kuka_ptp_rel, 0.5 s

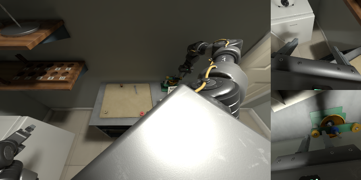R joints 52 84 -82 56 -63 13 105, 288 -786 186, 0 0 -100, 64 77 0, 40. L joints 12 1 11 135 -27 -103 29, 512 323 337, 69 21 -69, 29 -96 0, 110. Torso joints 943. Base. Head -41 54. Camera 106 -49 810, 45 -38 -81, -65 -76 0

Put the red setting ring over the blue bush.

R: PTP_REL {A1 6.63, A2 6.97, A3 6.74, A4 21.29, A5 -11.27, A6 -8.37, A7 -7.07}
L: PTP_REL {A1 0.14, A2 0.10, A3 -0.20, A4 -0.17, A5 -0.27, A6 -0.08, A7 0.43}
